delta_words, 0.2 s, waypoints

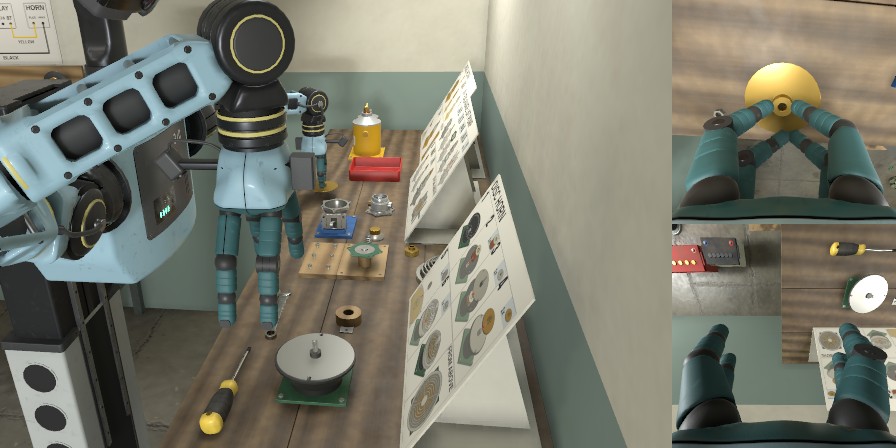R -77 291 530, 0 100 0, 13 0 99, 112, tips 19 -66 131, 19 66 131, -19 66 131, -19 -66 131. L -73 596 1614, 0 100 0, -8 0 -100, 17, tips 19 15 131, 19 -18 131, -19 0 128, -19 13 129. Base. Camera 644, -1 41 91, 100 3 0

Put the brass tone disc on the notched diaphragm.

R right 0 tipaway 0t500500500i500500500m500500500r500500500 L right 4 up 53 near 26 tipaway 0 close 15t500493497i500512496m500503498r500496499 B500500500
